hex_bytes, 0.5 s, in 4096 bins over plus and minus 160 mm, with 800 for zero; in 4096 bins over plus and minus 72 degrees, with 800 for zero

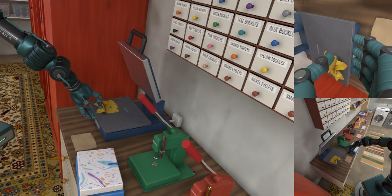R -168 544 889, 48 83 29, -71 56 -42, 30, tips 0 -25 144, 35 23 147, 12 23 147, -12 23 147, -35 23 146. Camera 734, 6 46 89, 99 -12 0

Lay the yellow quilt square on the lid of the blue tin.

24766FA3573C7C7799C38800800800800800800800800800800800800800800800
